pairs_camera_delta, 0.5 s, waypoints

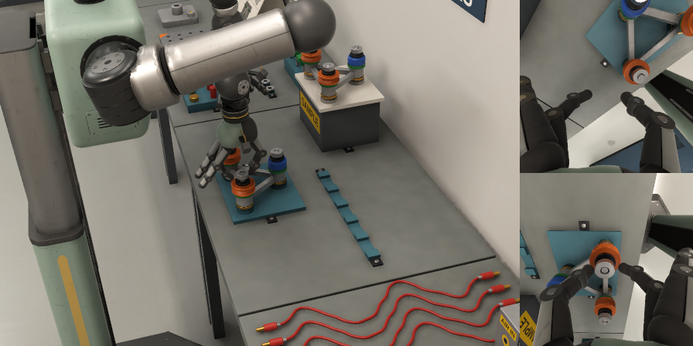R -44 -3 1706, 6 82 56, -94 24 -25, 36, tips 0 -28 145, 23 99 132, 0 26 146, -23 96 135. L -60 -157 1849, 6 83 56, -55 50 -67, 43, tips 0 31 145, 23 -102 129, 0 -29 146, -23 -101 131. Base. Camera 1067, -6 -83 -56

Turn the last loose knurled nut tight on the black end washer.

R: position x=+2 y=+0 z=+0 rotation rx=-4.0 ry=-52.5 rz=-35.6 grip=+1 thumb thumb_x=+0 thumb_y=+1 thumb_z=+0 index index_x=+0 index_y=+2 index_z=-1 middle middle_x=+0 middle_y=+0 middle_z=+0 ring ring_x=+0 ring_y=+6 ring_z=-6 | L: position x=+0 y=+0 z=+0 grip=+1 thumb thumb_x=+0 thumb_y=+0 thumb_z=+0 index index_x=+0 index_y=+0 index_z=+1 middle middle_x=+0 middle_y=+0 middle_z=+0 ring ring_x=+0 ring_y=-2 ring_z=-2 | base forward=+0 left=+0 turn_left=+0.0
